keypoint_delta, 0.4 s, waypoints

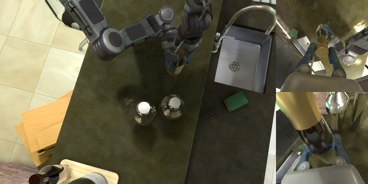R 139 915 326, 28 35 -89, -95 -1 -30, 58. L 137 777 331, -1 100 1, -65 -1 76, 32. Base. Camera 1053, -1 97 23, 100 1 0

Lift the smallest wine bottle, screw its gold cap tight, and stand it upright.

R489499497511500511534501503 L500500499542502480462500520 B500500500
